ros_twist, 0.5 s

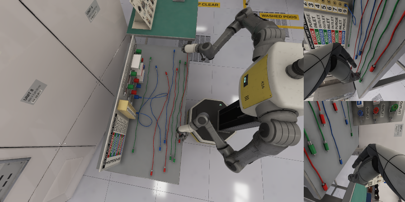R 455 -463 865, 19 -71 -68, 97 23 3, 11, tips 15 31 135, 17 70 135, 6 47 80, -11 43 71. L 415 309 827, -1 72 -69, -100 -1 0, 8, tips 16 -33 134, 16 -68 135, 7 -47 80, -11 -43 71. Base. Camera 546 369 1877, 12 -29 -95, -98 -16 -7

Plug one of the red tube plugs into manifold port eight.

right_twist: {linear: {x: -0.061, y: -0.102, z: -0.077}, angular: {x: 0.04, y: 0.05, z: -0.39}}
right_gripper: {position: 0.010}
right_thumb: {thumb_x: 0.000, thumb_y: 0.000, thumb_z: 0.000}
right_index: {index_x: 0.000, index_y: 0.000, index_z: 0.000}
right_middle: {middle_x: 0.000, middle_y: 0.000, middle_z: 0.000}
right_ring: {ring_x: 0.000, ring_y: 0.000, ring_z: 0.000}
left_twist: {linear: {x: -0.001, y: -0.001, z: -0.011}, angular: {x: -0.01, y: 0.01, z: 0.00}}
left_gripper: {position: 0.008}
left_thumb: {thumb_x: 0.000, thumb_y: 0.000, thumb_z: 0.000}
left_index: {index_x: 0.000, index_y: 0.000, index_z: 0.000}
left_middle: {middle_x: 0.000, middle_y: 0.000, middle_z: 0.000}
left_ring: {ring_x: 0.000, ring_y: 0.000, ring_z: 0.000}
cmd_vel: {linear: {x: 0.000, y: 0.000}, angular: {z: 0.000}}
